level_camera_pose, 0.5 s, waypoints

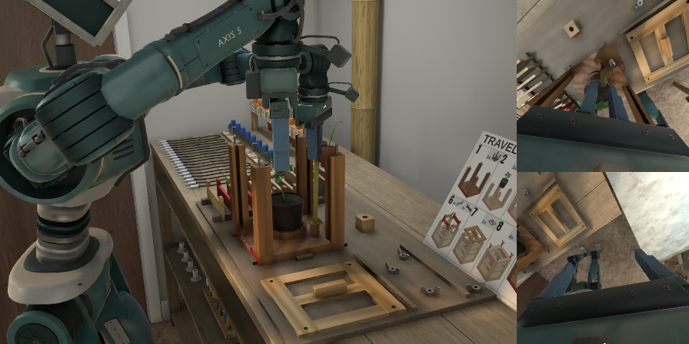R 21 243 789, -1 100 -1, -1 -1 -100, 110. L 111 393 1239, 1 100 0, -44 0 -90, 20. Base. Camera 638, -1 33 94, 100 4 0
R505561447499600499499499400110 L528598560501600500456500410020 B500500500

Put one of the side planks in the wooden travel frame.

L529586565500600500456500410020
